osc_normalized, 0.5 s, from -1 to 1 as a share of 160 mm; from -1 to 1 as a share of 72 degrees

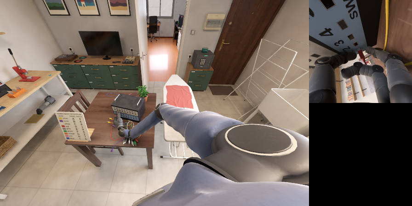R 996 -104 816, 99 -5 -12, -8 50 -86, 0, tips 0 -22 166, 15 23 176, -15 -26 119. Base. Camera 128 -48 1731, 61 -39 -69, -54 -84 0

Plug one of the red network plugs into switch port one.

[0.001, 0.001, 0.002, 0.000, 0.000, 0.000, 0.72, 0.000, -0.110, 0.013, 0.000, -0.019, 0.002, 0.000, 0.000, 0.000, 0.000, 0.000, 0.000]
